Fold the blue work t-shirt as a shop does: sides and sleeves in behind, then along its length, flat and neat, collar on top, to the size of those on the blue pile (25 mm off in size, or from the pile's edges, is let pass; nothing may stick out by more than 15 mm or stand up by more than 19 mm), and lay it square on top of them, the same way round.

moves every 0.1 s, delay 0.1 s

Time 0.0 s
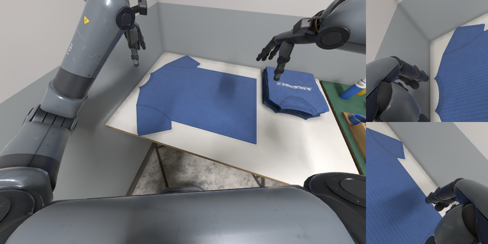C556 R574563350500600501495499600096t517487622i529606624m506607625r482607621e616518244 L455560366500600500505500400096t517513622i529394623m506393625r482393621e405573298 E497556

hold
B500500494
B500500480
R501500499 L501500500 B500500460
B500500445
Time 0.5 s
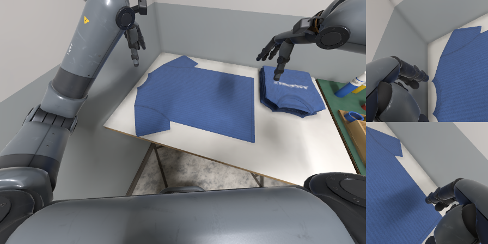C556 R574563350500600500495500600096t517487622i529606623m506607625r482607621e616518245 L455561366500600500505500400096t517513622i529394623m506393625r482393621e405573297 E497556

L504499500 B500500438
R502500499 B500500441
B500500451
B500500467
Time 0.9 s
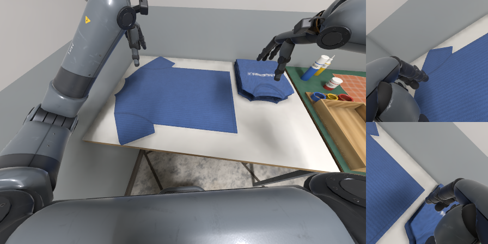C556 R574563350499600501496499600096t517487622i529606623m506607625r482607621e615517245 L456560366500600500505500400096t517513622i529394623m506393625r482393621e404573297 E497556

L497500499 B500500486
R497500501
L497500500
hold
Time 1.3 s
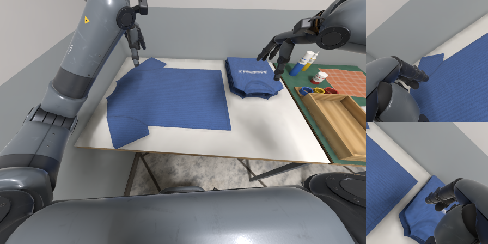C556 R573563350499600501495499600096t517487622i529606623m506607625r482607621e616517243 L455560366500600500505500400096t517513622i529394623m506393625r482393621e406573299 E497556

hold
hold
hold
hold
E500502
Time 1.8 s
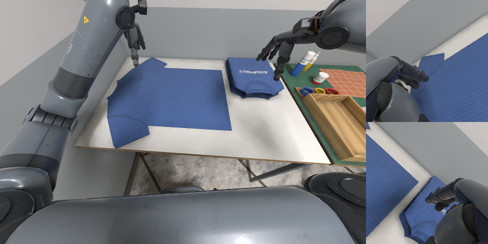C556 R574563350500600501495499600096t517487622i529606623m506607625r482607621e616518244 L455560366500600500505500400096t517513622i529394623m506393625r482393621e405573298 E497556

E500516
E500537
E500551
E500545
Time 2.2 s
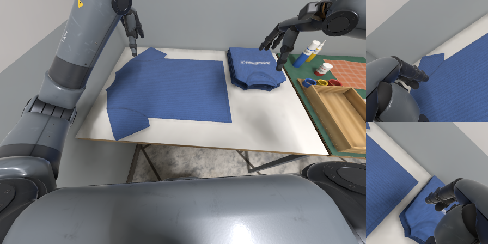C561 R573562351500600501495499600096t517487622i529606623m506607625r482607621e616516245 L455559368500600500505500400096t517513622i529394623m506393625r482393621e405571300 E497561

hold
hold
hold
hold
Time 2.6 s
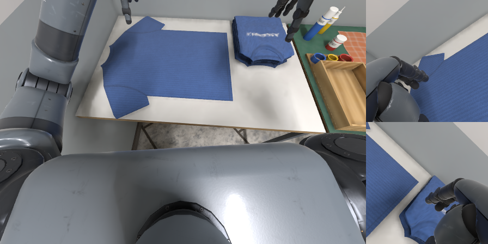C568 R573560353500600501495499600096t517487622i529606623m506607625r482607621e616514247 L455557370500600500505500400096t517513622i529394623m506393625r482393621e405569302 E497569

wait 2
L499501500m500501500r500501500
R498504499500498500500t500503501i500499501m500499500r500499500 L495507498500502500500t500497501i500501501e490501493
R495509498500497500500t500507502i500496501m500498500r500497500 L491513497500504500500t500493502i500504501m500502500r500503500e479499486
R493512497500496500500t500501500i500499500m500499500 L488517495500505500500t500499500i500501500m500501500e475499482
R493513498500495500500t500508502i500496501m500496500r500496500 L487519494500506499500t500492502i500504501m500504500r500504500e476501480
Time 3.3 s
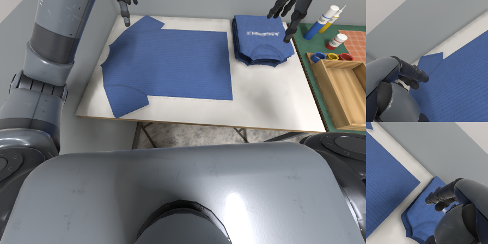C568 R572562353499600500493500600096t517490623i529604624m506606625r482606621e616514247 L453560369500600500502500400096t517510623i529396624m506394625r482394621e401569299 E497569

R493514497500494500500t499500500i500498501m500496500 L486522494500506499500t499500500i500502501e479506478
R492516497500494500500t500503501i500496501m500498500 L486523493500507500500t500497501i500504501
R492517496500494500500i500499500r500497500 L485524492500508500500i500501500m500500501r500503500
R491518496500493500500t500507501i500496500m500499500r500495500 L484525491500508500500t500493501i500504500m500501500r500505500
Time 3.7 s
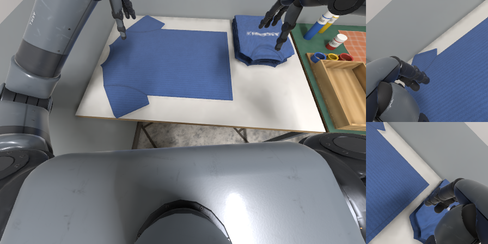C568 R569568352500600500485500599092t516493624i529601625m506602625r482602621e616514247 L447569366500600500493500400092t517507624i529399625m506398625r482398621e392572290 E497569

R491519496500492500500t500501500i500499500m500498500r500498500 L484526489500508500500t500499500i500501500m500502500r500502500
R491520495500492500500t500503499i500496500m500495500r500495500 L484527488500508500500t500498500i500504500m500507500r500505500
R490521494500492500500t500501499i500496500m500495500r500495500 L484527487500509499500t500499499i500504500m500505500r500505500
R490521494500492500500m500493500 L484526486500509500500m500506500
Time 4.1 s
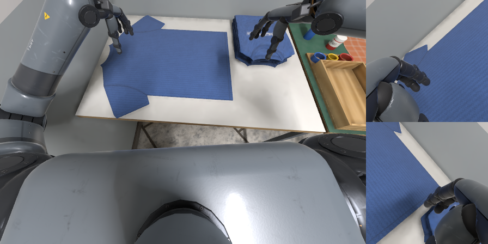C568 R566576350500600500474500597086t517497624i528598625m506601625r483598621e617516248 L441580362500600500481500402085t517503624i528402625m506400625r483402621e386578278 E497569

R499498500500500500500t500504500i500497500r500495500 L499499500500500500500t500498500i500503500m500504500r500505500
Rt500504500i500497500m500495500 Lt500497500i500503500m500505500
R502493501t500504500i500497500m500496500 Lt500496500i500503500m500504500
Rt500509500i500497500 Li500503500m500503500
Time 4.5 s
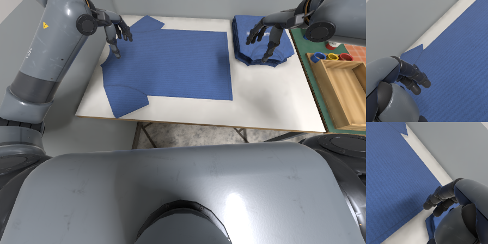C568 R564578350500600500471500596076t517501624i528593625m506594625r483591621e617516249 L439583361500600500477500403077t517501624i528407625m506407625r483409621e384579275 E497569

Rt501522500i499489501m500493500 Lt500497500
Rt500499500i500499500m500499500 Lt500487500i499507500m500505499
Lt500501500i500499500m500501500
Lt500502500i500499500
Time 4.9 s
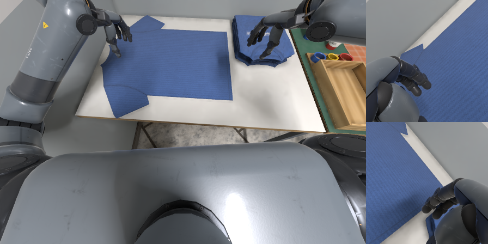C568 R564578350500600500471500596055t517515624i527585626m506588625r483591621e616516249 L439583361500600500477500403067t517495624i527411625m506410625r483409621e384579275 E497569

hold
Lm500499500
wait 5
R499498500 L500498500
R499493500e500493500 L500493500e500493500
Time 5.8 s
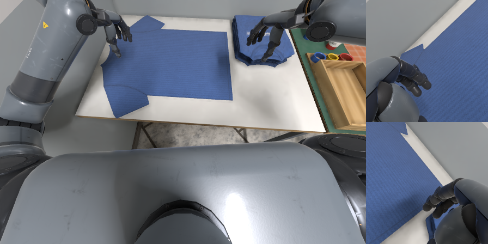C568 R564578350500600500471500596070t517503624i527590625m506590625r483591621e616516249 L439582361500600500478500403070t517496624i527410625m506410625r483409621e384579276 E497569

R499486500e500485500 L500486500e500486499
R500479500e500479500 L499479500e500480499
R500474499e500478499 L499474499e500477501
R500473499e500477499 L500473499e500476502
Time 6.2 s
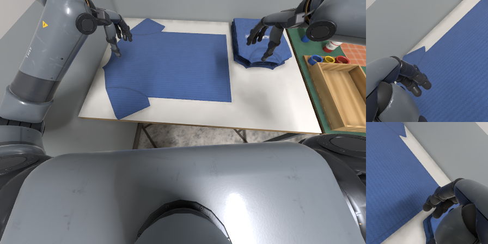C568 R564578350500600500471500596070t517503624i527590625m506590625r483591621e617516249 L439582361500600500477500403070t517496624i527410625m506410625r483409621e385579276 E497569

R499475500e500477500 L500475500e500477501
R499477500e500477500 L500478500e500478500
R500479500e500478500 L500479500e499478499
R500479500e500478500 L500479500e499478499
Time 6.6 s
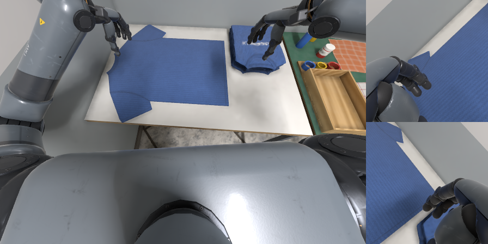C568 R564577350500600500471500596070t517503624i527590625m506590625r483591621e617516248 L439581361500600500477500403070t517496624i527410625m506410625r483409621e385578276 E497569

R500479500e500479500 L499479500e500479500
R499478500e500479500 L499479500e500479500
R500480500e500480500 L499480500e500480499
R500485500e500480501 L500485500e500482497
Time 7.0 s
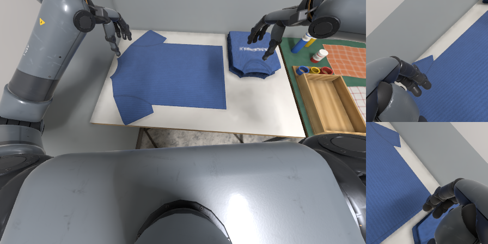C568 R564577350500600500471500596070t517503624i527590625m506590625r483591621e616516248 L439581361500600500477500403070t517496624i527410625m506410625r483409621e385578276 E497569

R499492500e500488502 L500493500e500489497
R499498500
hold
hold
